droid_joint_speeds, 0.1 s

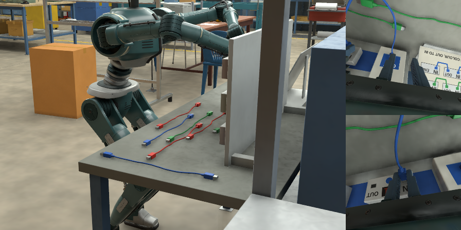R joints 102 9 -120 71 -97 55 -112, 632 -45 90, 47 -1 -88, 0 100 -1, 15. L joints 107 29 -113 97 -104 64 -107, 567 115 139, 47 0 -88, -1 100 -1, 34. Torso joints 309. Base. Camera 1144 -1762 555, -44 85 -29, 89 46 0

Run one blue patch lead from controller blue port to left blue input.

[-0.09, -0.08, 0.04, -0.29, 0.09, 0.00, -0.22, 1.00, -0.01, 0.00, 0.00, -0.02, 0.01, -0.01, -0.02, 0.69, 0.000, 0.000, 0.000, 0.00]
